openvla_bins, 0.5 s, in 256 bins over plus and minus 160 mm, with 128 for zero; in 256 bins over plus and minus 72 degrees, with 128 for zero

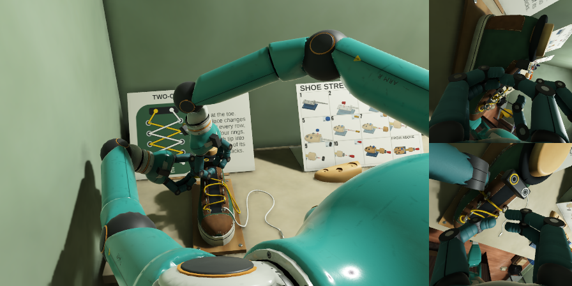R 5 71 914, 26 73 63, 61 -63 48, 13, tips 0 -16 129, 12 14 130, -12 14 131. L -55 94 952, 76 29 58, 45 -88 -15, 0, tips 0 7 129, 12 -2 130, -12 -7 131. Base. Camera 613, -5 -90 -44

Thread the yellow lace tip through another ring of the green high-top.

154 112 126 145 94 152 26 128 128 128 128 128 128 128 128 128 106 144 117 109 107 140 0 128 127 128 128 128 127 128 128 128 128 128 128
